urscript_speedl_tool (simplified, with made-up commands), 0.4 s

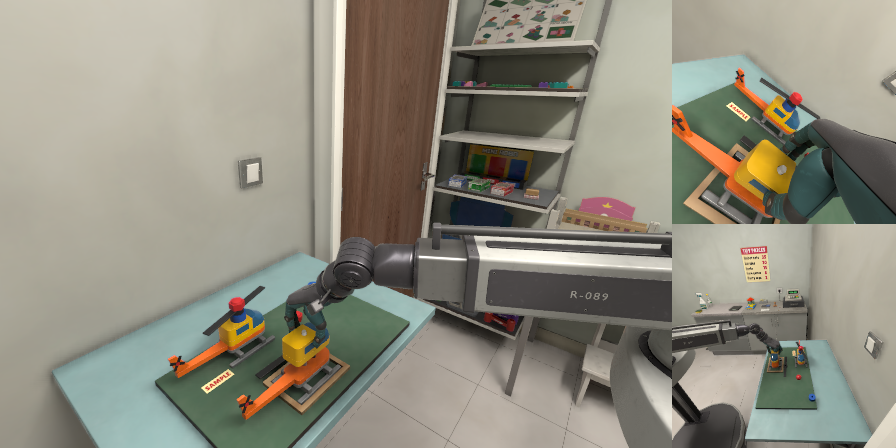R -56 483 584, 0 100 0, -77 0 64, 45, tips 16 15 122, 23 75 123, 6 75 123, -8 29 64, -17 30 56. Base. Camera 613, 1 37 93, 100 -2 0

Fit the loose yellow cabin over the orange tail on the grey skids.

speedl(in_tool([0.000, 0.000, 0.059, 0.00, 0.00, 0.00]), a=5)
rq_move(172)
set_thumb([0.000, 0.000, 0.000])
set_index([0.000, 0.000, 0.000])
set_middle([0.000, 0.000, 0.000])
set_ring([0.000, 0.000, 0.000])
set_little([0.000, 0.000, 0.000])
set_base([0.000, 0.000, 0.000])
